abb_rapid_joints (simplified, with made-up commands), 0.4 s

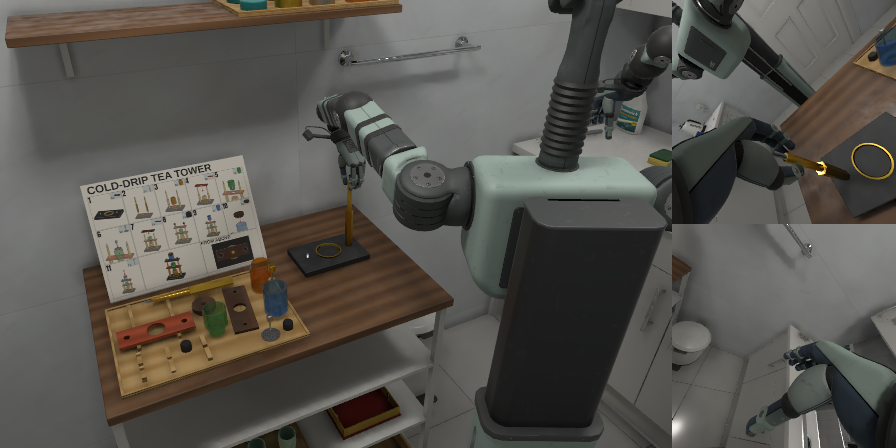R joints 164 52 58 126 75 -16 -20, 418 -237 428, 0 0 -100, 100 0 0, 81, tips 13 -10 103, 18 89 104, 3 90 105, -11 90 102. L joints 109 24 8 43 -20 -100 -138, 527 337 220, -1 2 -100, 80 60 0, 20, tips 12 -23 104, 20 -55 105, 5 -55 105, -8 -34 54. Torso joints 757. Base. Camera -768 360 879, 85 1 -52, 1 -100 0
T_ROB_R: MoveAbsJ [163.7,51.9,57.5,126.2,75.2,-16.0,-19.9], v10, fine, tool0;
T_ROB_R: g_MoveTo 80.6;
T_ROB_R: Set_thumb [12.5,-10.3,103.3];
T_ROB_R: Set_index [17.8,89.0,104.3];
T_ROB_R: Set_middle [3.3,89.6,105.3];
T_ROB_R: Set_ring [-10.6,89.9,102.2];
T_ROB_L: MoveAbsJ [108.6,24.4,7.9,43.1,-19.7,-100.2,-138.2], v10, fine, tool0;
T_ROB_L: g_MoveTo 19.8;
T_ROB_L: Set_thumb [12.5,-22.9,104.4];
T_ROB_L: Set_index [20.2,-55.1,105.2];
T_ROB_L: Set_middle [5.2,-55.4,105.2];
T_ROB_L: Set_ring [-8.4,-33.5,54.5];
Set_torso [756.8];
Set_base [0.0,0.0,0.0];

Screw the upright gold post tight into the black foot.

T_ROB_L: MoveAbsJ [123.8,39.1,12.3,68.9,-3.1,-68.1,-110.8], v300, fine, tool0;
T_ROB_L: g_MoveTo 19.5;
T_ROB_L: Set_thumb [12.9,-22.3,104.4];
T_ROB_L: Set_index [20.2,-54.8,105.3];
T_ROB_L: Set_middle [4.8,-56.0,105.1];
T_ROB_L: Set_ring [-8.4,-33.9,55.4];
